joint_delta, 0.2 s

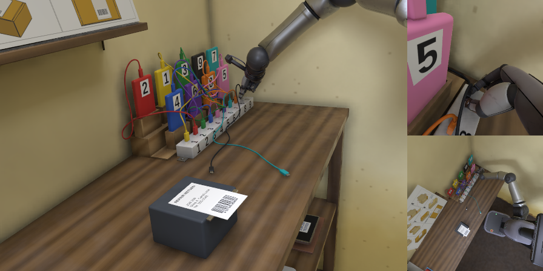R joints 115 55 19 76 61 50 -23, 535 -532 52, 49 -13 -86, -25 -97 0, 2, tips 11 30 104, 13 51 105, 6 38 53, -8 36 47. Torso joints 758. Base. Camera 333 708 419, 25 -89 -38, -97 -24 -8

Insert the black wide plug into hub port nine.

R481495501496486493524498t505530485i506470483m500500501r500500500
